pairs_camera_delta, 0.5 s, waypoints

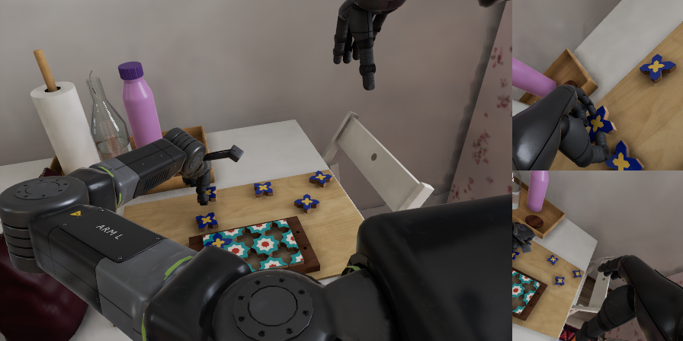R 151 -159 584, 6 82 57, -15 -56 82, 96, tips 15 -12 123, 21 106 124, 4 106 125, -13 107 122, -28 104 102. L -121 61 922, 5 82 57, 4 57 -82, 17, tips 17 -24 106, 17 -68 108, 6 -43 68, -10 -41 60, -22 -40 55. Base. Camera 621, -6 -82 -57

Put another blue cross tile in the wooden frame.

R: position x=+0 y=+0 z=+0 rotation rx=+0.1 ry=+0.0 rz=+0.0 | L: position x=+69 y=+44 z=-77 rotation rx=+0.9 ry=+17.3 rz=+11.5 grip=-15 thumb thumb_x=+1 thumb_y=-3 thumb_z=-1 index index_x=+1 index_y=+4 index_z=-1 middle middle_x=+0 middle_y=-1 middle_z=-4 ring ring_x=+0 ring_y=-1 ring_z=-2 little little_x=+0 little_y=-1 little_z=-2 | base forward=+0 left=+0 turn_left=+0.0
